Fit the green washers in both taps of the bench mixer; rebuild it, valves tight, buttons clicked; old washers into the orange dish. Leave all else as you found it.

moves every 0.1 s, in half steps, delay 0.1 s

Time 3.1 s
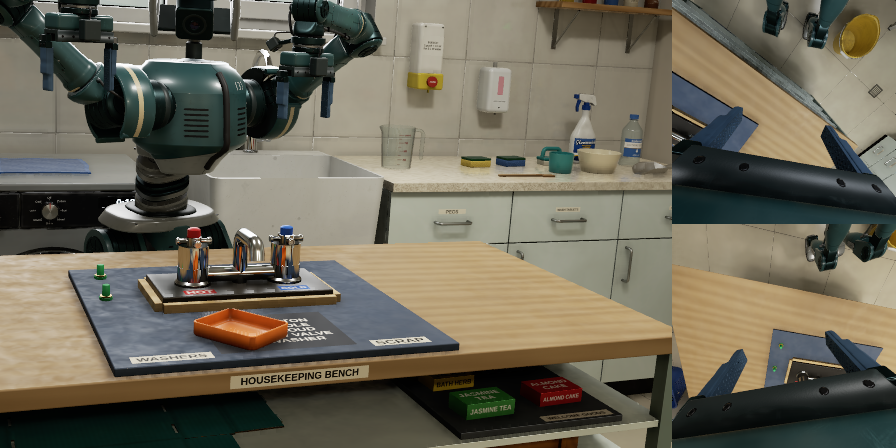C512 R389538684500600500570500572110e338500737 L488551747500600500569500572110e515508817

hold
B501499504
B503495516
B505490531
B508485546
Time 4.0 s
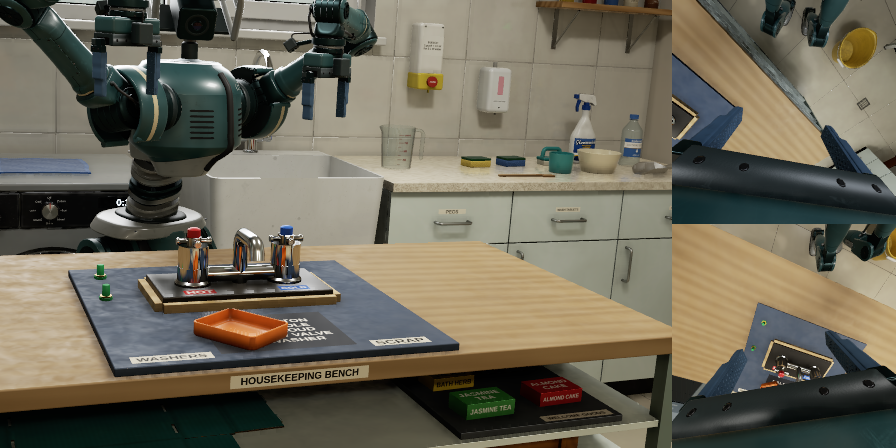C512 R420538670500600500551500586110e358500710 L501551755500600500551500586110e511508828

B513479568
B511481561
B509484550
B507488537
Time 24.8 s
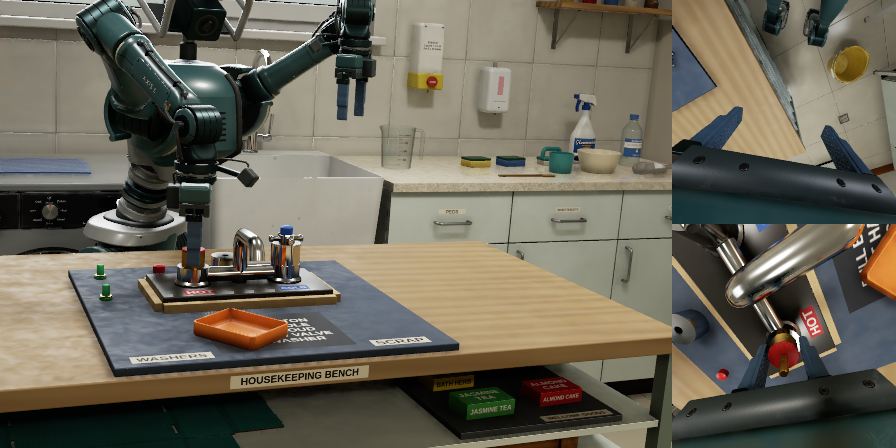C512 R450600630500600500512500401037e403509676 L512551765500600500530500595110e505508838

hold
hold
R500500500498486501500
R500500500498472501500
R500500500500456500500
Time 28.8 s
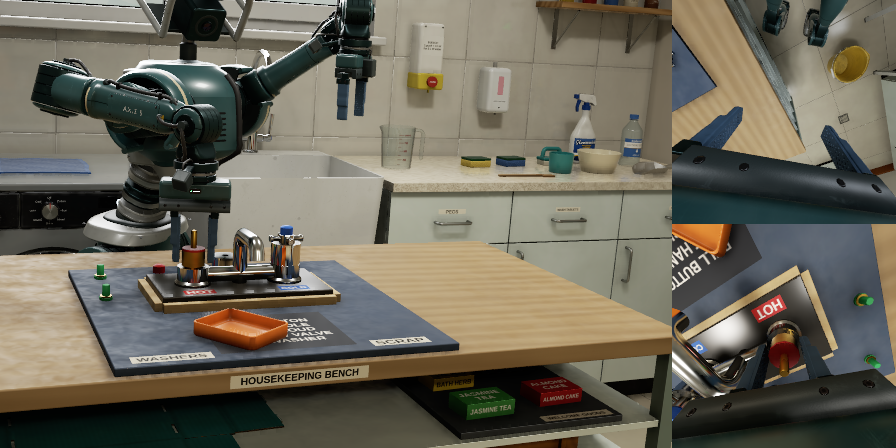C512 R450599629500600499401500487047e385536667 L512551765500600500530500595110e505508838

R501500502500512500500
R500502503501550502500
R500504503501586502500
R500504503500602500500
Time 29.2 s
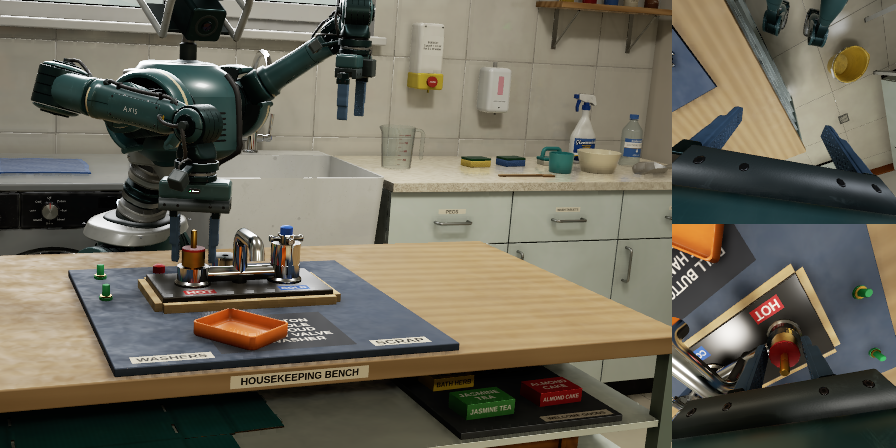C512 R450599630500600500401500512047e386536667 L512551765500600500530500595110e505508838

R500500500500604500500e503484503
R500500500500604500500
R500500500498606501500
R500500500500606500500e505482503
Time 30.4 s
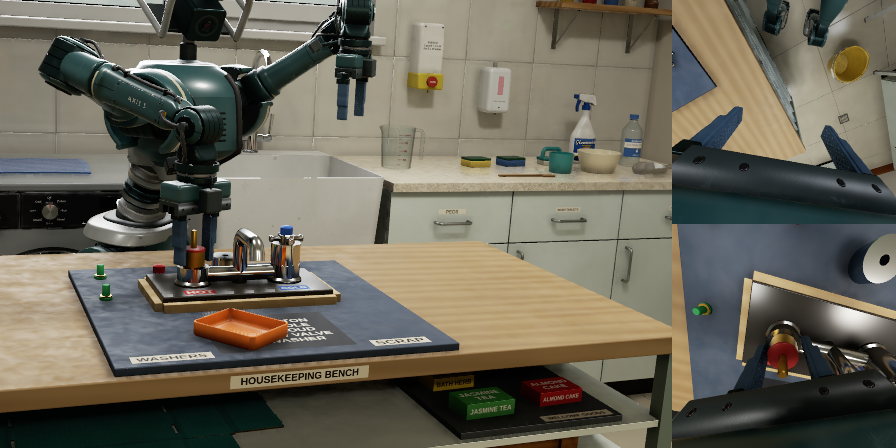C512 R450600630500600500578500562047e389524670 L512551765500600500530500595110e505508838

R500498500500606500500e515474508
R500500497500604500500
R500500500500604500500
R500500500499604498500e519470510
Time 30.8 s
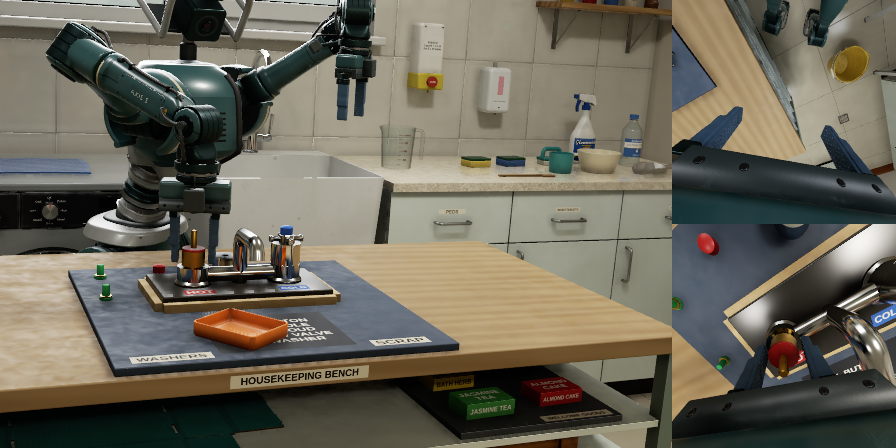C512 R450600630500600500599500488047e393519671 L512551765500600500530500595110e505508838

R500498500499604498500
R500498500500604500500
R500500500500606500500e528474511
R500500497500606500500
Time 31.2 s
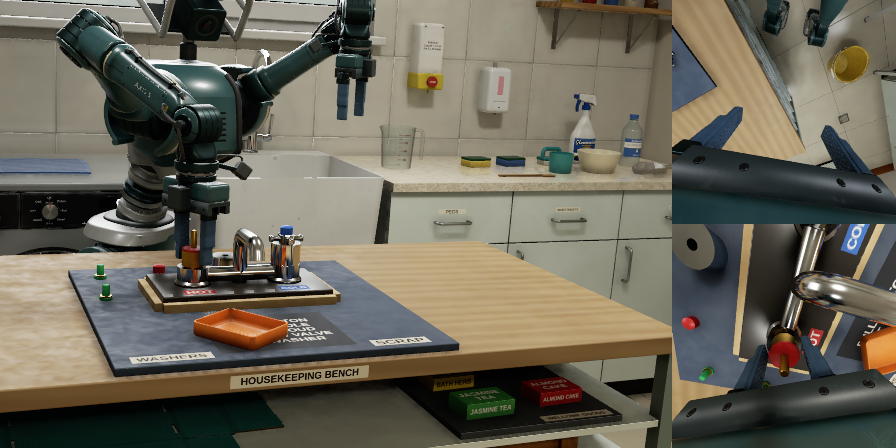C512 R450600630500600500562500422047e398513674 L512551765500600500530500595110e505508838

R500498500500594500500
R500500500500556500500
R500500500
R500500500500502500500
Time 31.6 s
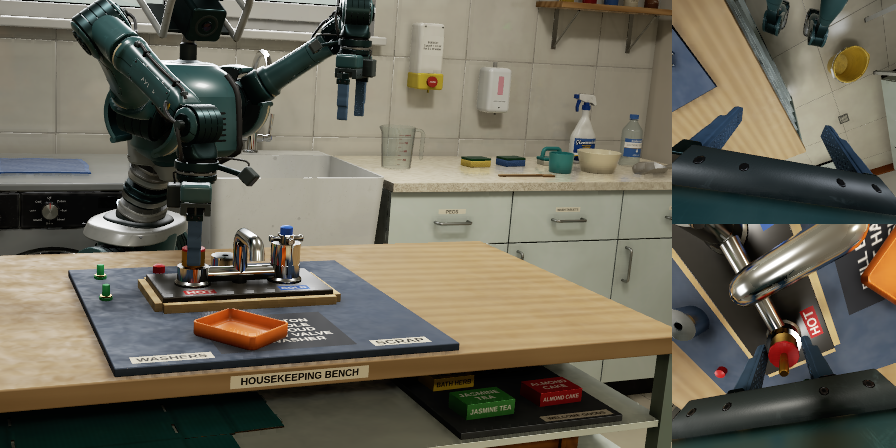C512 R450600630500600500512500401047e401510675 L512551765500600500530500595110e505508838

hold
R500500500500500500460
R500500500500500500460
R500500500500500500460
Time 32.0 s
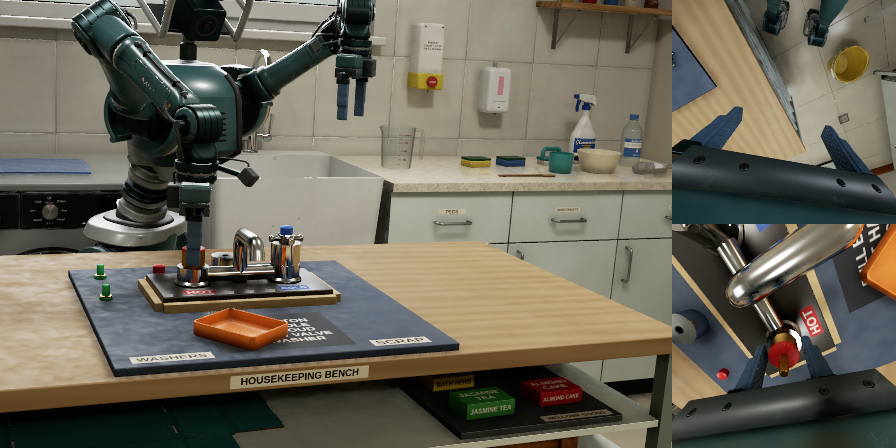C512 R450600630500600500512500401038e401510675 L512551765500600500530500595110e505508838

R500500500500498500462
hold
hold
R500500500500494500500
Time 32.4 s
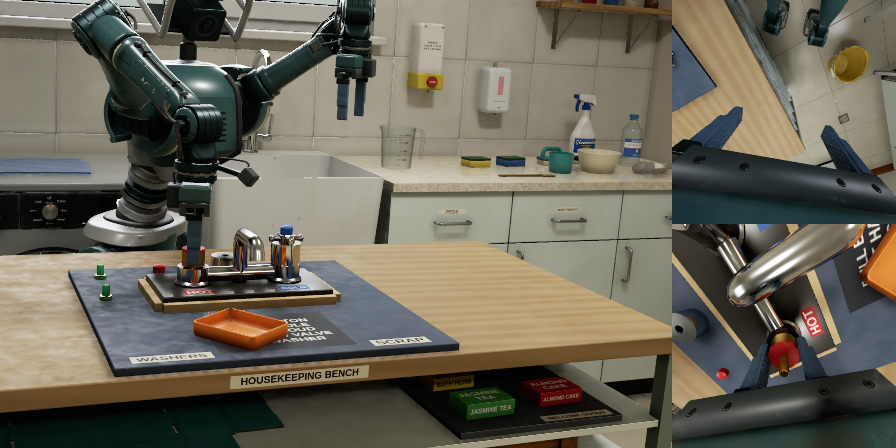C512 R450600630500600500512500401037e401510675 L512551765500600500530500595110e505508838

R500500500500472500500e496502498
R500500500500444500500
R500500500500416500500
R500500500500400500500e475526490
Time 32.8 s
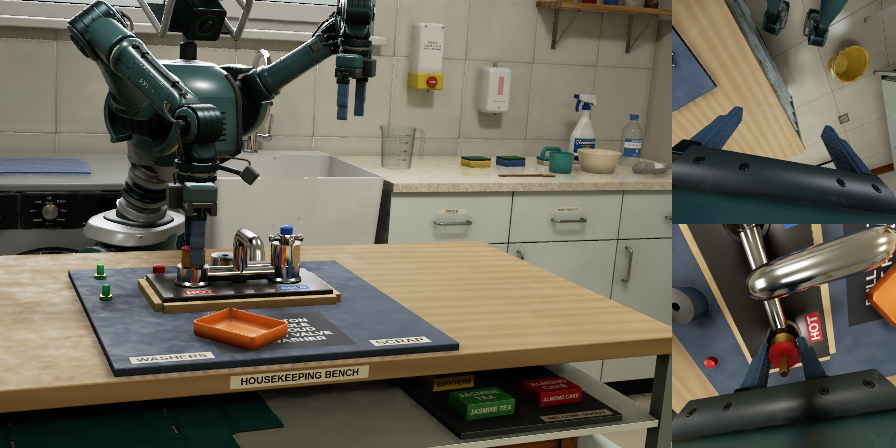C512 R450600630500600500549500413037e398513674 L512551765500600500530500595110e505508838

R500500500500394500500
R500502500500392500500
R500502500500390500500e480526488
R500502500501390502500
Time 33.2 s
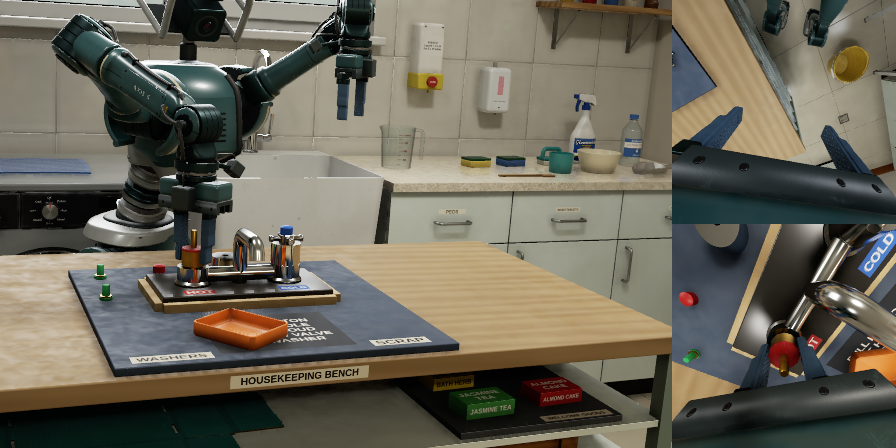C512 R450599630500600500597500475037e393519672 L512551765500600500530500595110e505508838

R500502500501392502500
R500502500501392502500e488526492
R500502500501392502500
R501502502501392502500
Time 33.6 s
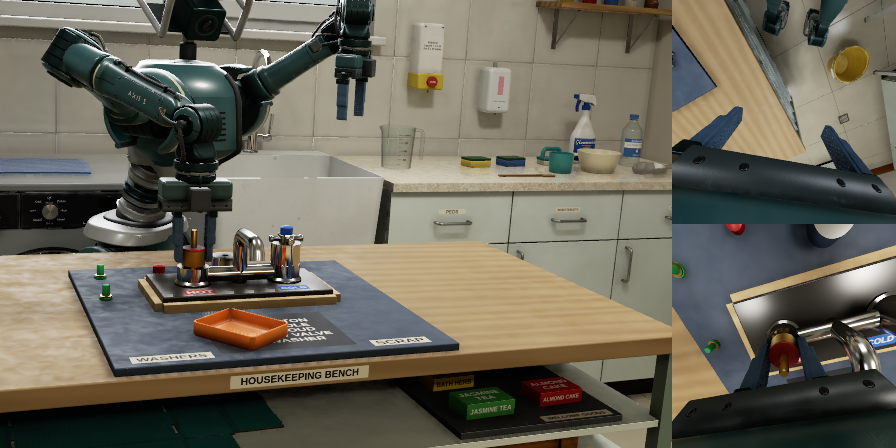C512 R450599630500600500585500553037e389525670 L512551765500600500530500595110e505508838

R501502502501392502500e492524494
R501502502500390500500
R501502502500390500500e493518495
R501504502500392500500
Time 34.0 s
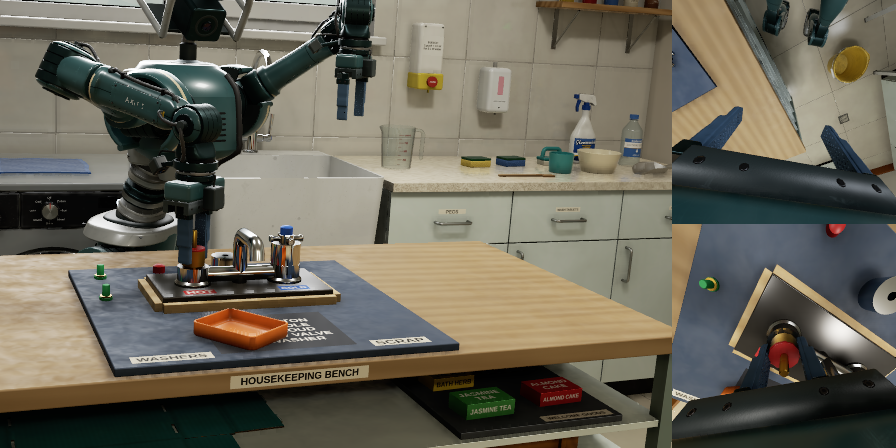C512 R450599630500600500519500598037e387529669 L512551765500600500530500595110e505508838

R503504503500392500500
R503504503501392502500e499518496
R503504503501390502500
R503504503502390499500
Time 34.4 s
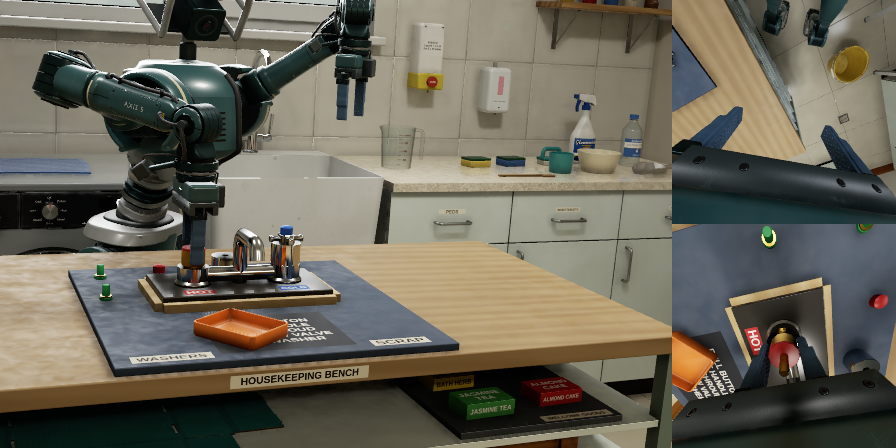C512 R450599629500600499442500582037e386533668 L512551765500600500530500595110e505508838

R503504503503392500500e496514498
R501504504503392500500
R501504504503390500500
R501504504503402500500
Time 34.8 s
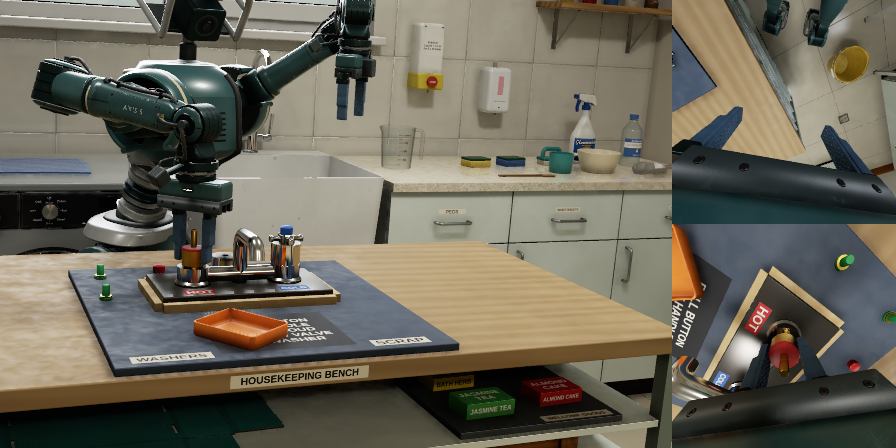C512 R450599629500600499401500514037e385536667 L512551765500600500530500595110e505508838

R501504504501442502500
R501504504501480502500
hold
hold
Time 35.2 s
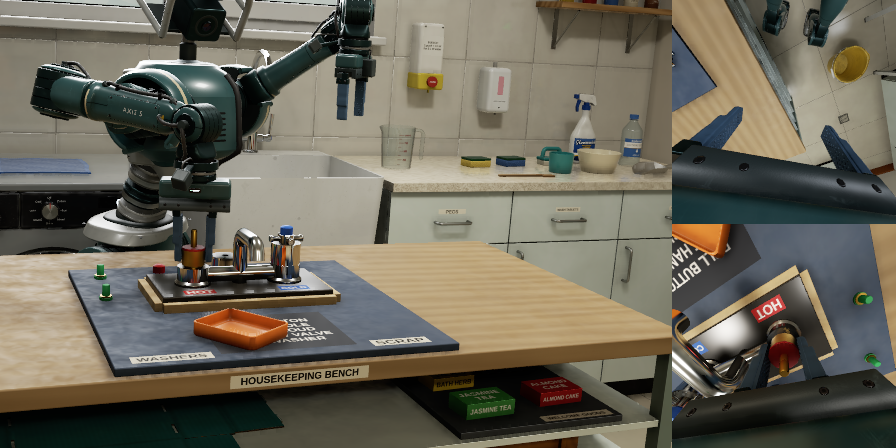C512 R450599629500600500401500488037e385538667 L512551765500600500530500595110e505508838

R500500500500500500500
hold
hold
hold
R500500500500500500510
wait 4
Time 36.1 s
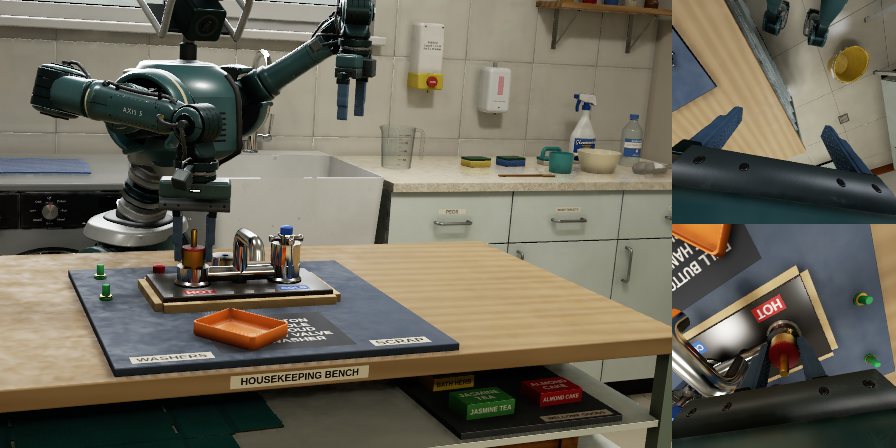C512 R450599629500600500401500488044e385537667 L512551765500600500530500595110e505508838

hold
R500500500500506500500
R501502502501540502500
R501504504501580502500
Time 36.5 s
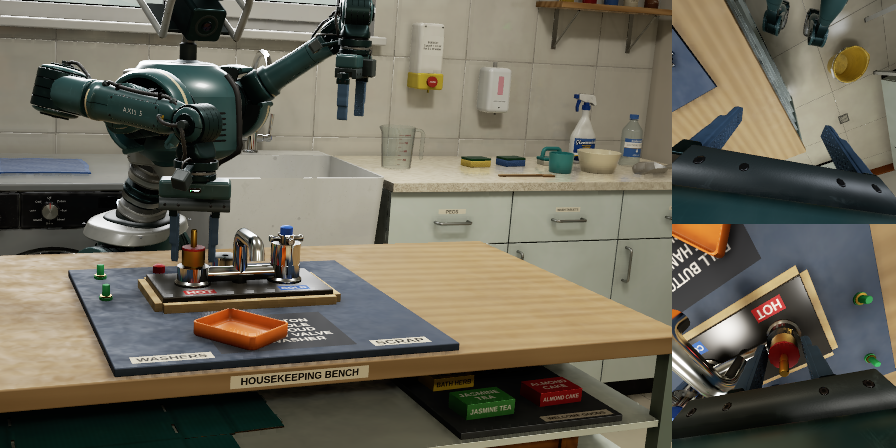C512 R450599629500600500400500493047e385538667 L512551765500600500530500595110e505508838

R500504503500600500500
R498500501500604500500
R500500500500604500500e503484503
R500500500500606500500
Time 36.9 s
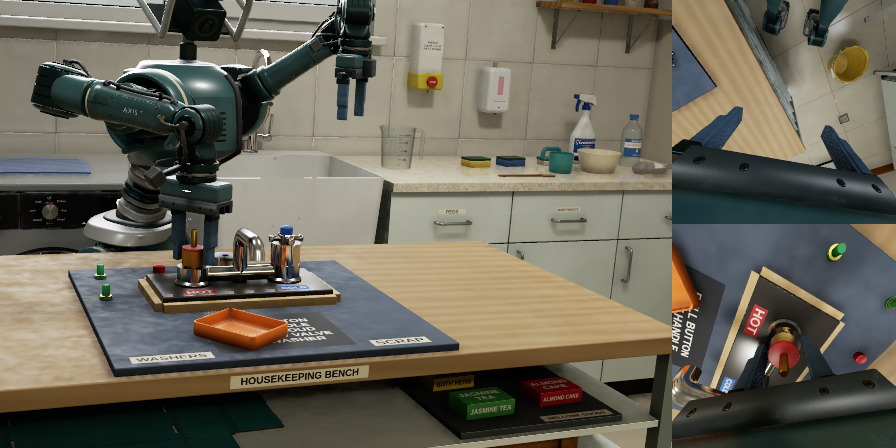C512 R450599630500600500421500562047e386536667 L512551765500600500530500595110e505508838

R500500500498606501500
R500500500500604500500
R500500500500604500500e505482503
R500500500500606500500
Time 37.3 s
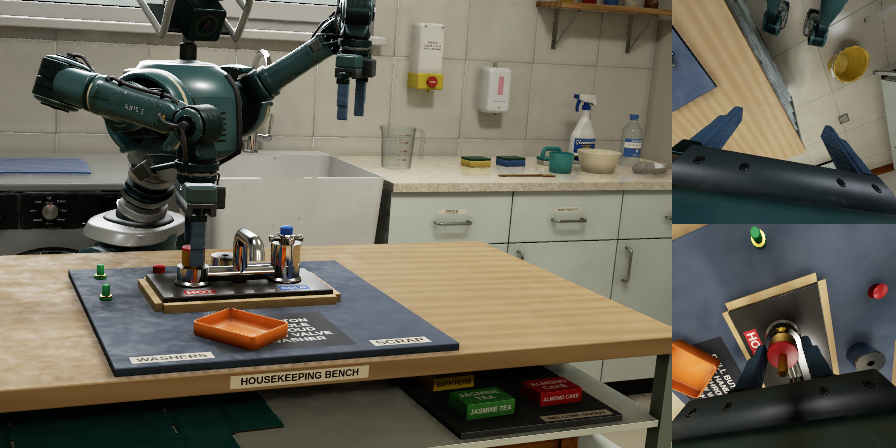C512 R450599630500600500488500599047e386533668 L512551765500600500530500595110e505508838

R500498500500606500500
R500500500500604500500e507480505
R500500500498604501500
R500500500500604500500
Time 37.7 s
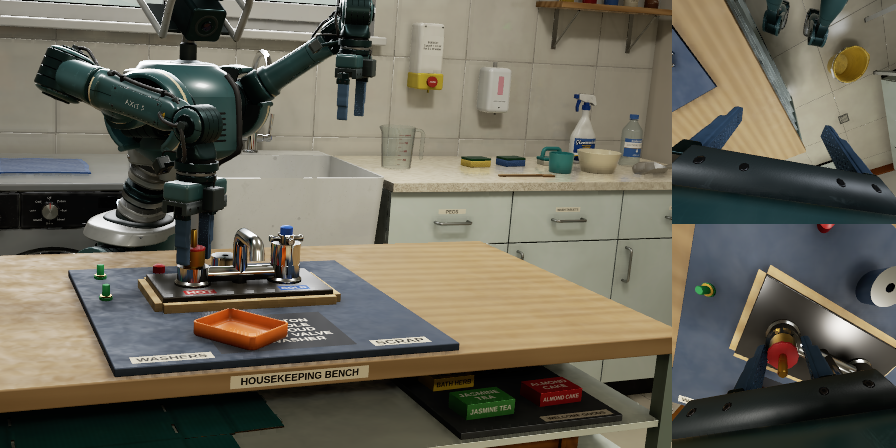C512 R450599630500600500562500579047e388528669 L512551765500600500530500595110e505508838

R500498500500604500500
R500500500500606500500e511474507
R502500499499606498500
R500500500499604498500
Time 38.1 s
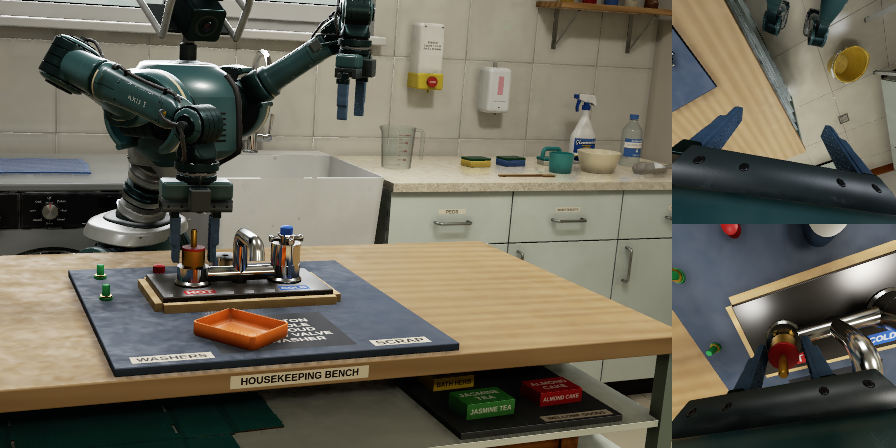C512 R450599630500600500599500512047e390524670 L512551765500600500530500595110e505508838

R500500500500604500500e515474508
R500500500500606500500
R502498499500606500500
R500498500500604500500e520472512
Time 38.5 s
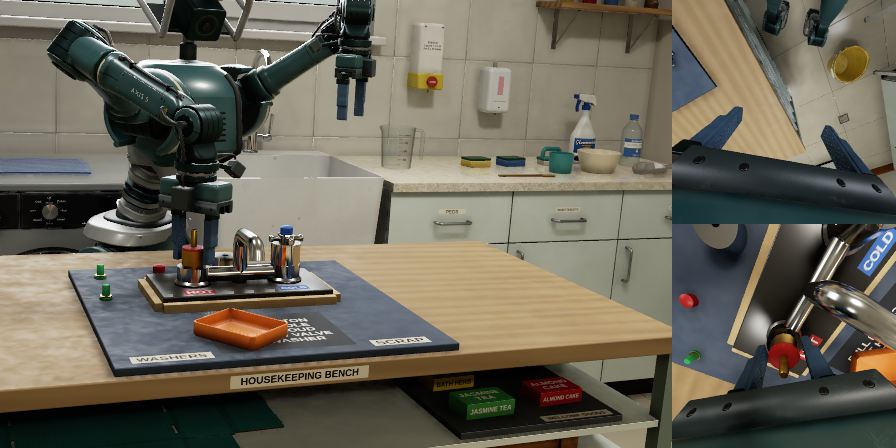C512 R450599630500600500578500438047e393518672 L512551765500600500530500595110e505508838

R499500498500604500500
R500500500499600498500
R500498500499566498500
R500500500500524500500
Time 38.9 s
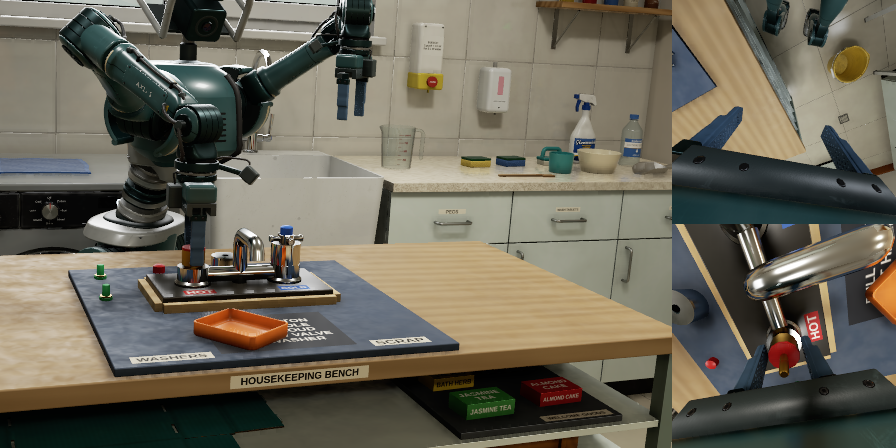C512 R450599630500600500516500401047e397513674 L512551765500600500530500595110e505508838

hold
hold
R500500500500500500460
R500500500500500500460
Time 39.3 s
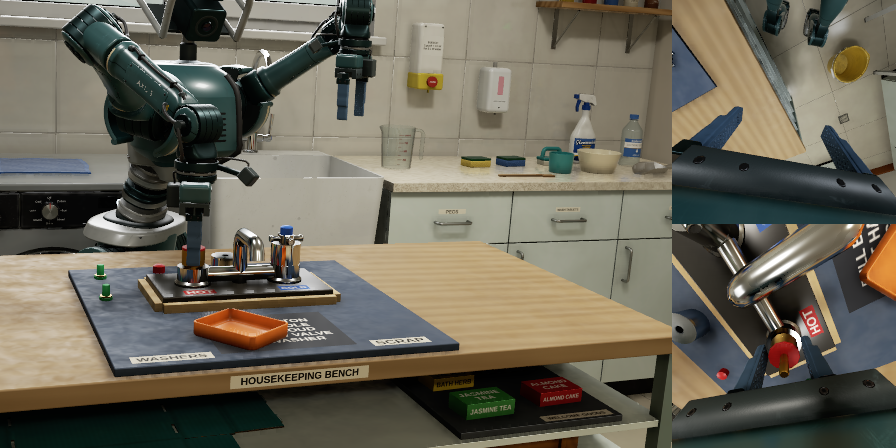C512 R450599630500600500512500401046e397513674 L512551765500600500530500595110e505508838

R500500500500500500460
R500500500500500500462
R500500500500496500500
R500500500500474500500
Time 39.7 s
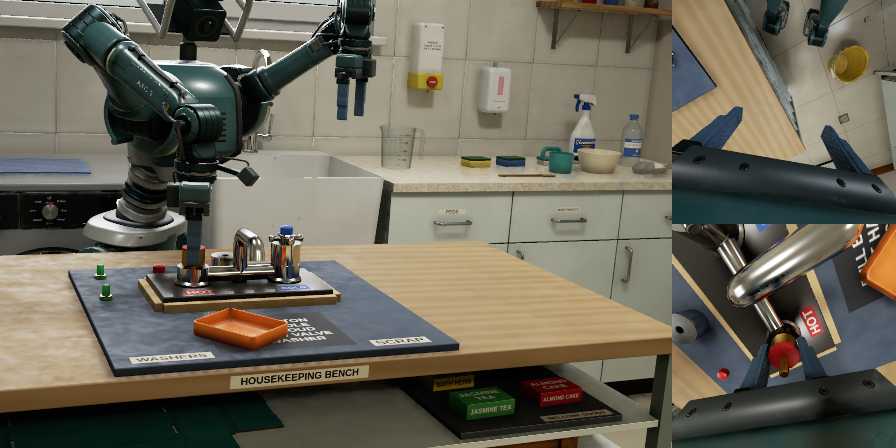C512 R450599630500600500513500401037e397513674 L512551765500600500530500595110e505508838

R500500500500448500500e492508497
R500500500500422500500
R500500500500402500500
R500500500500394500500e480528488
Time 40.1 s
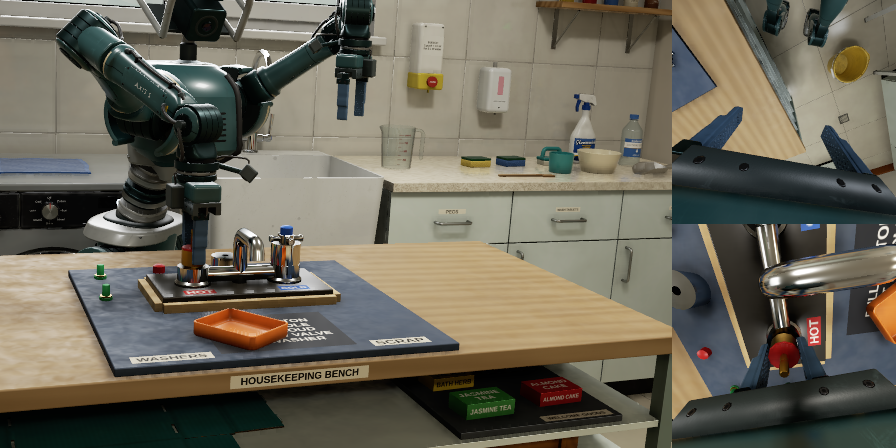C512 R450599630500600500562500422037e394517672 L512551765500600500530500595110e505508838

R500500500500392500500
R500500500501392502500
R500500500501392502500e488526492
R500500500501392502500
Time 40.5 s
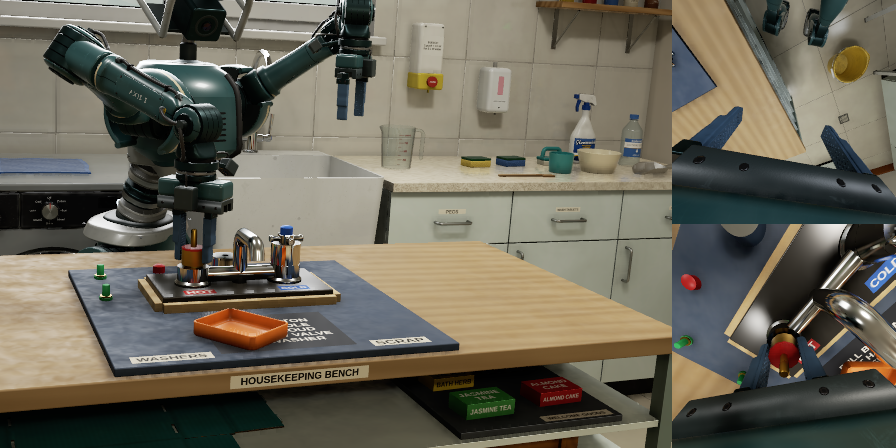C512 R450599630500600500600500491037e390523670 L512551765500600500530500595110e505508838

R500502500501392502500
R500502500501390502500e492522494
R500502500500390500500
R501502502500392500500
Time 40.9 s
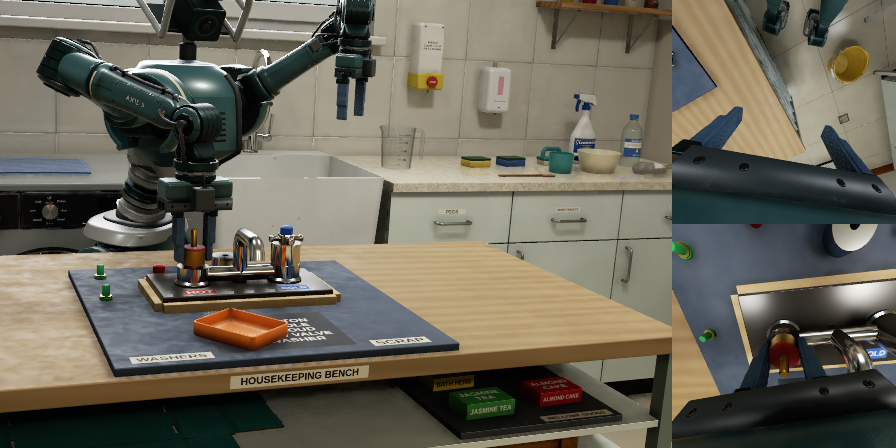C512 R450599630501600500575500566037e387528669 L512551765500600500530500595110e505508838

R501502502500392500500e496518495
R501502502500392500500
R501502502501390502500
R501502502501390502500e499516496
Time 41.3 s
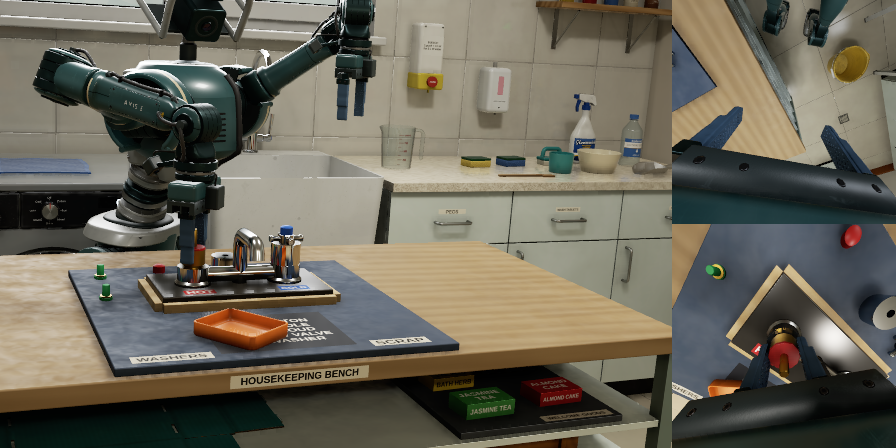C512 R450599629500600500504500600037e386533668 L512551765500600500530500595110e505508838

R503502503500392500500
R503502503502392499500
R503502503502390499500
R503502503502390499500e499508498
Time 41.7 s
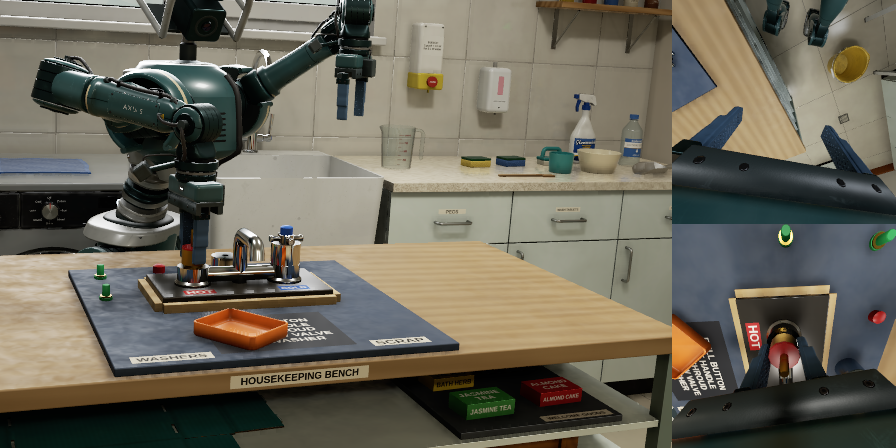C512 R450599629500600500430500571037e385536668 L512551765500600500530500595110e505508838

R503502503501392502500
R501502504501392502500
R501502504503396500500
R501502504503432500500
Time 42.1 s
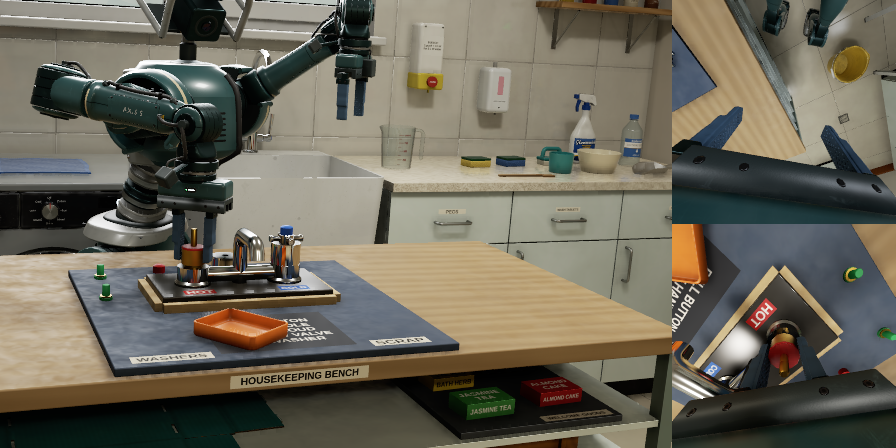C512 R450599629500600499400500500037e385538667 L512551765500600500530500595110e505508838

R501502504501474502500
hold
hold
R500500500500500500500
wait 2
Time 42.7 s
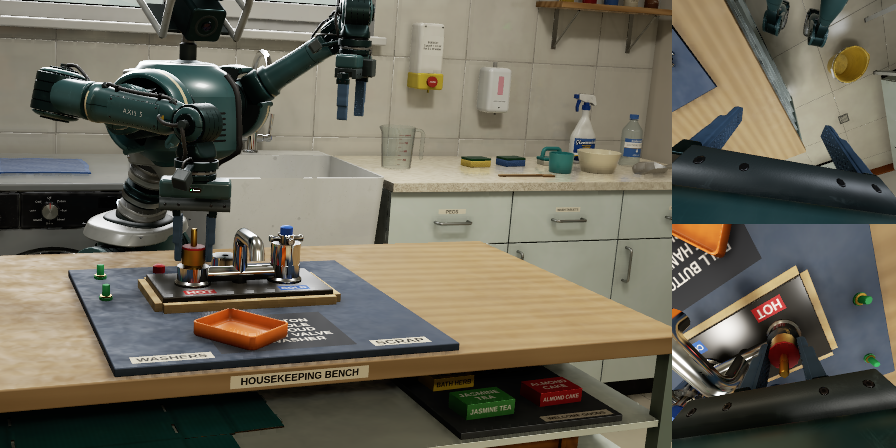C512 R450599629500600500401500488037e385539667 L512551765500600500530500595110e505508838

hold
R500500500500502500510
hold
R500500500500500500500
hold
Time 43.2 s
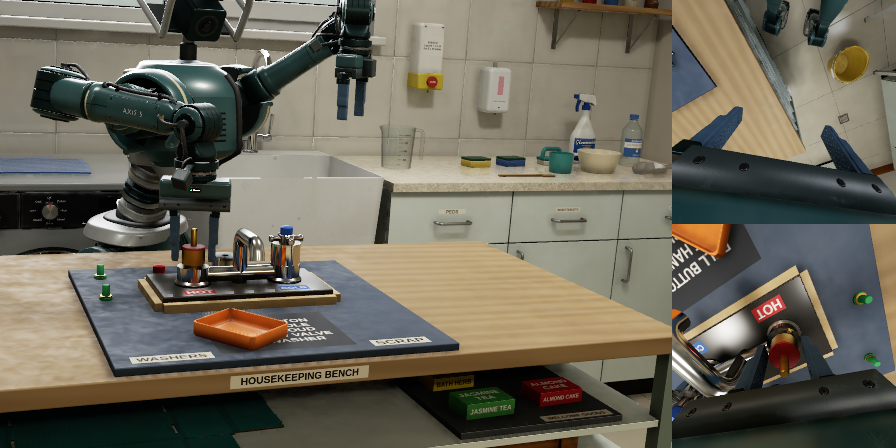C512 R450599629500600500401500488047e385539667 L512551765500600500530500595110e505508838

R501500502500512500500
R500502503501552502500
R500504503501588502500
R500502503500602500500
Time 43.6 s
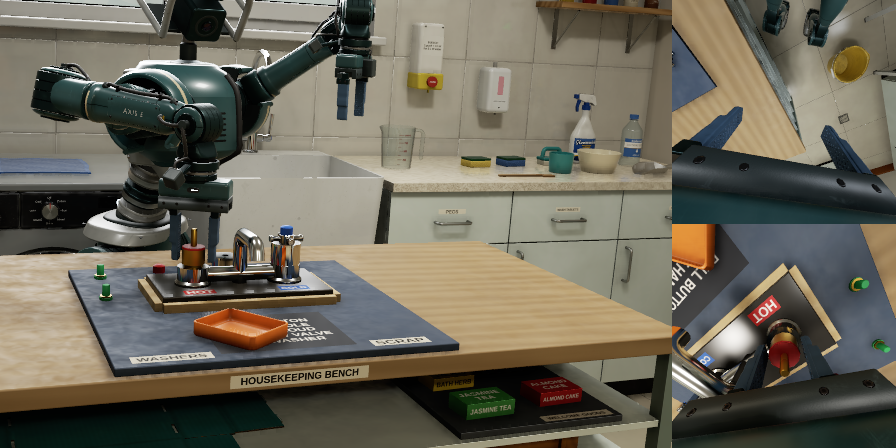C512 R450599630500600500403500523047e385539667 L512551765500600500530500595110e505508838

R500500500500604500500
R500498500500606500500e503484503
R500500500500606500500
R500500500498606501500
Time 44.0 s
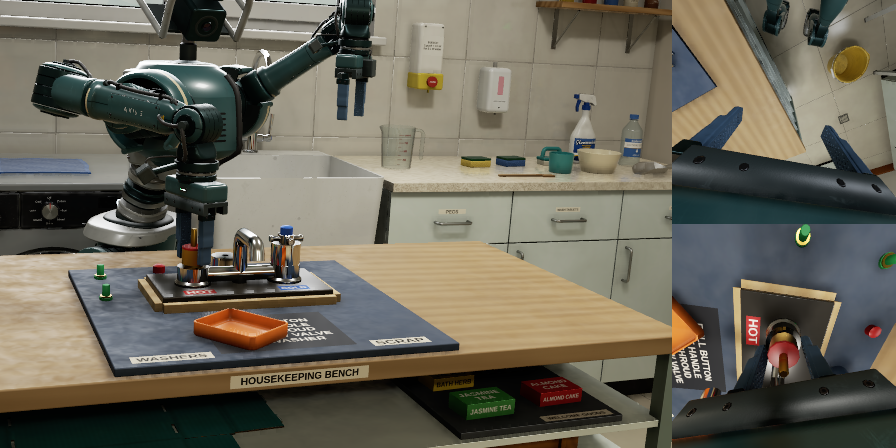C512 R450599630500600500448500585047e385536668 L512551765500600500530500595110e505508838

R500500500498604501500
R500500500500604500500e503484503
R500500500500604500500
R500500500500606500500
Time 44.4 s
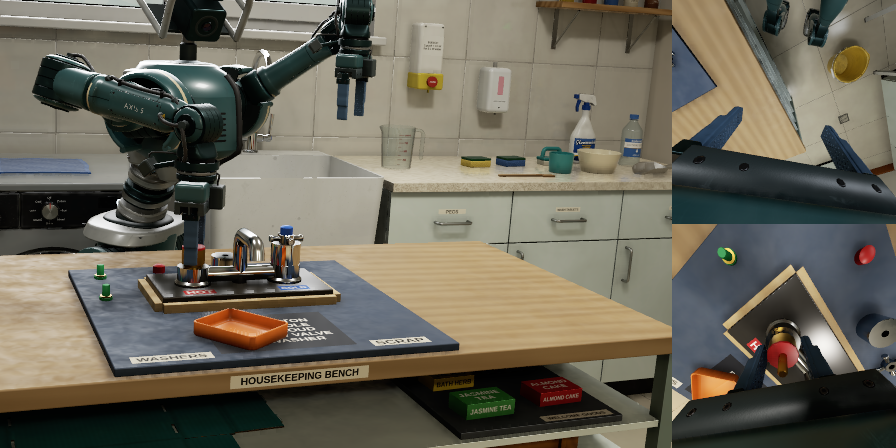C512 R450599630500600500523500597047e386533668 L512551765500600500530500595110e505508838

R500500500500606500500e505482503
R500500500500604500500
R500500500500604500500
R500500500498606501500e508478506
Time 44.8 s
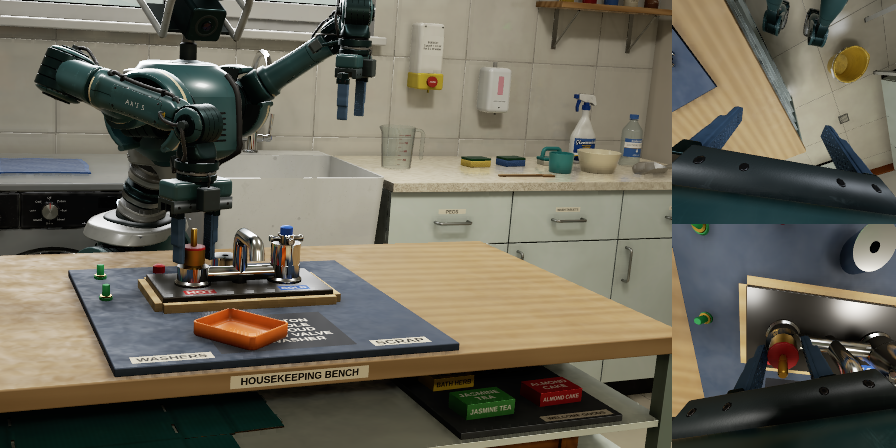C512 R450599630500600500585500552047e387530669 L512551765500600500530500595110e505508838

R500500500498606501500
R500498500499604498500
R499498498499604498500e508476506
R500498500500604500500
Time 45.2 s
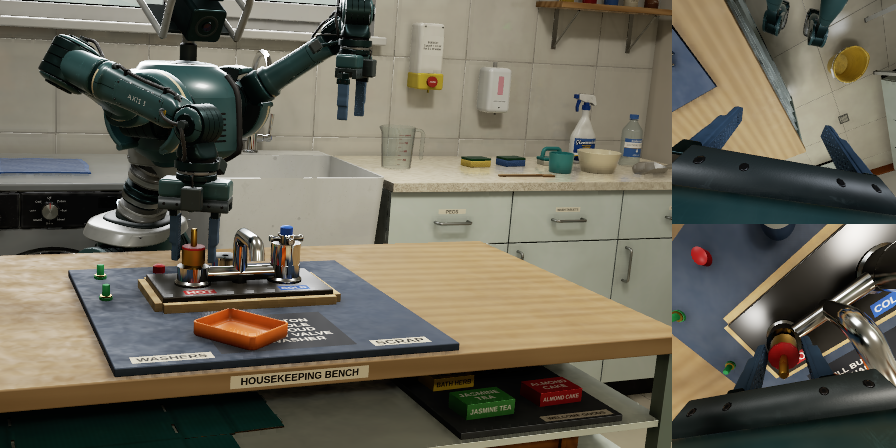C512 R450599630500600500597500477047e389525670 L512551765500600500530500595110e505508838

R502500499500606500500
R502500499500606500500e515474508
R500500500500604500500
R500500500499604498500
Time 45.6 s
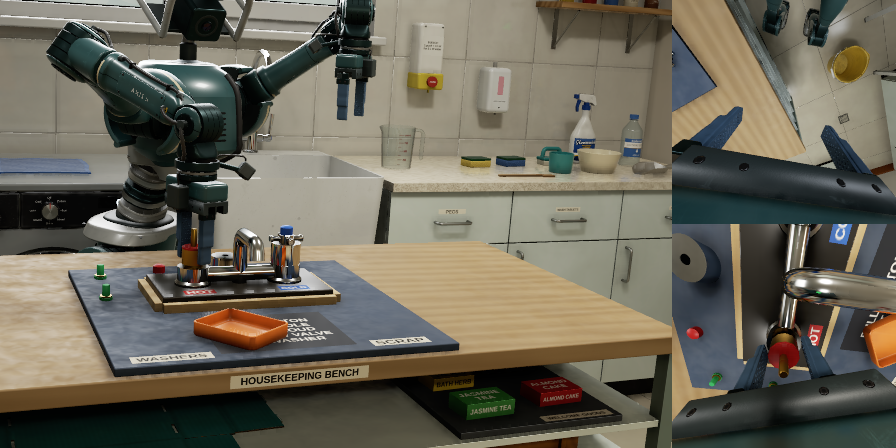C512 R450599630500600500552500415047e393519672 L512551765500600500530500595110e505508838

R500500500499592498500e518474511
R500500500500552500500
R500498500500516500500
hold
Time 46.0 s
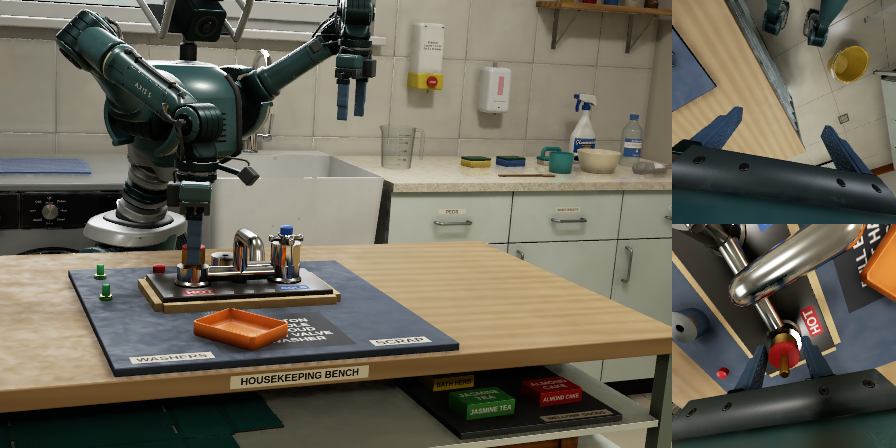C512 R450599630500600500512500401047e395516673 L512551765500600500530500595110e505508838

R500500500
R500502500500500500460
R500500500500500500460
R500500500500500500460
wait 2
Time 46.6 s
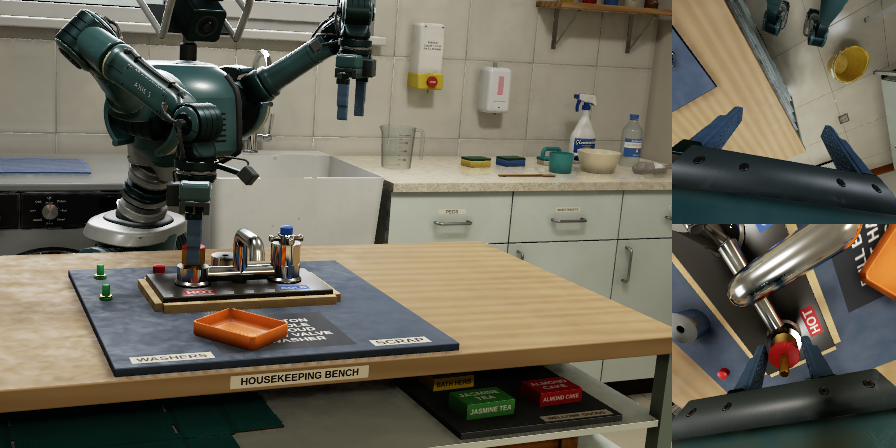C512 R450599630500600500512500401047e395516673 L512551765500600500530500595110e505508838

R500500500500500500460
R500500500500500500490
R500500500500500500490
R500500500500492500490
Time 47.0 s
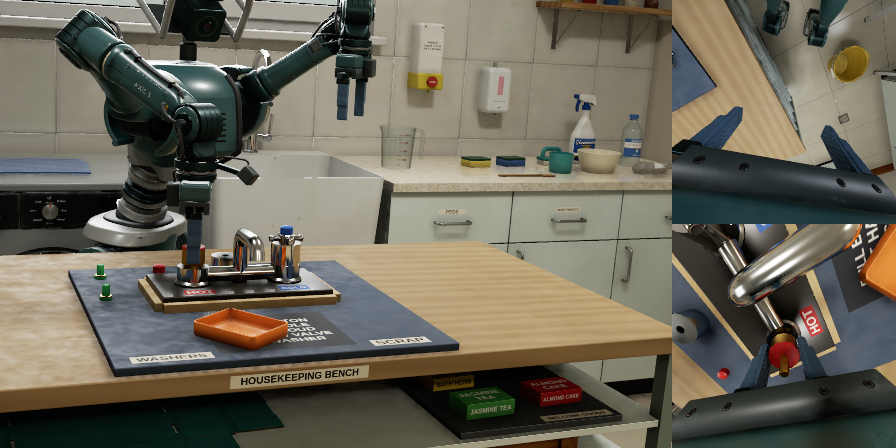C512 R450599630500600500512500401037e395516673 L512551765500600500530500595110e505508838

R500500500500466500500
R500500500500440500500
R500500500501416502500
R500500500501398502500e485522492
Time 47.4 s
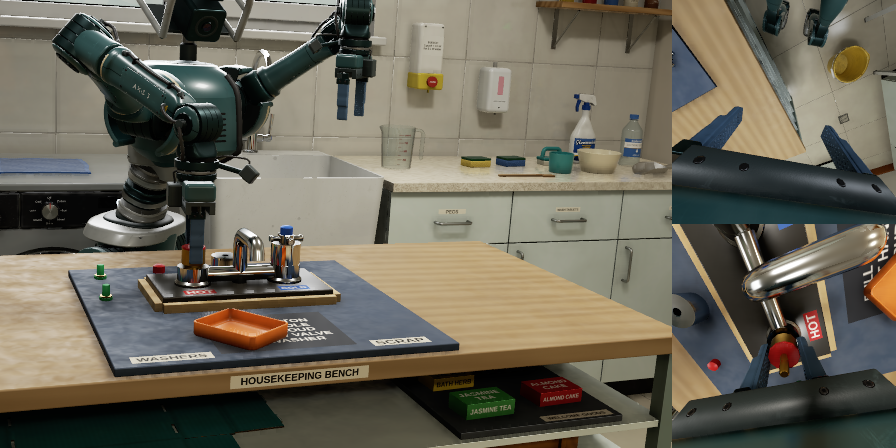C512 R450599630500600500542500409037e392519672 L512551765500600500530500595110e505508838

R500500500500392500500
R500500500501392502500
R500500500501392502500e488528492
R500500500501392502500
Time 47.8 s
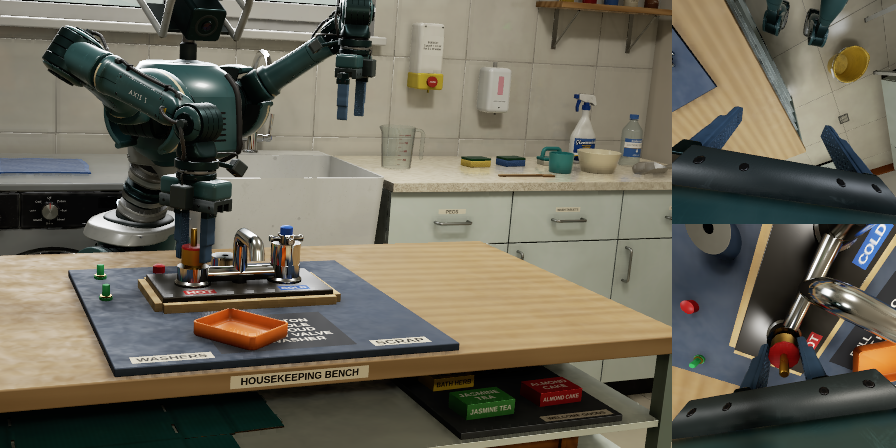C512 R450599630500600499594500467037e389525670 L512551765500600500530500595110e505508838

R500500500501392502500e490522495
R500500500501392502500
R500500500501392502500
R501500502501392502500e496518495
